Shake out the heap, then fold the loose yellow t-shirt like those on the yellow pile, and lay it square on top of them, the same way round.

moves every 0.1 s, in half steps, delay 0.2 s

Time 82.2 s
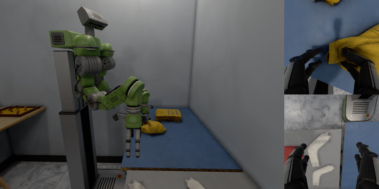C514 R491592392500600500503500600126t518426647i518574647m482574647r482426647e439556442 L504636544501600499547499412055t518535646i518465646m482465646r482535646e427575555

hold
Lt500501501
hold
L498504502502500502500
hold
hold
hold
L496504502
hold
hold
Lt500501500
hold
hold
hold
hold
hold
hold
hold
Lt500501501
hold
hold
hold
hold
hold
hold
Lt500501500
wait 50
Lt501500501
hold
hold
hold
L498504502t500499500
Lt499495499i500505500m500505500r500495500
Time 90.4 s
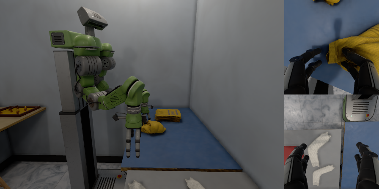C514 R491592392500600500503500600126t518426647i518574647m482574647r482426647e439556442 L504636544501600500547499412054t519535647i518465646m482465646r482535646e427575555

hold
Lt500495500
Lt500496500i500505500m500505500r500495500
Lt500496500i500505500m500505500r500495500
Lt500495500
Li500505500m500505500r500495500
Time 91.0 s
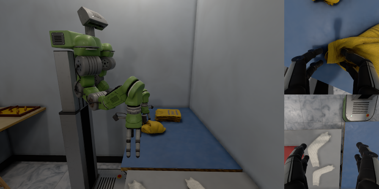C514 R491592392500600500503500600126t518426647i518574647m482574647r482426647e439556442 L504636544501600500547500412044t519531646i518470646m482470646r482530646e428575555

Lt500496500i500505500m500505500r500495500
L496504502t500495500
Li500505500m500505500r500495500
Lt500496500i500504500m500504500r500495500
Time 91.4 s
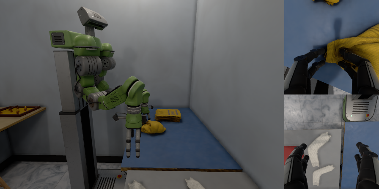C514 R491592392500600500503500600126t518426647i518574647m482574647r482426647e439556442 L504636544501600500547500412035t519527646i518476646m482476646r482524646e428575555

Lt500496500i500504500m500504500
Lt500496500i500504500m500505500r500495500
Lt500496500i500504500r500495500
Lt500496500i500505500m500505500
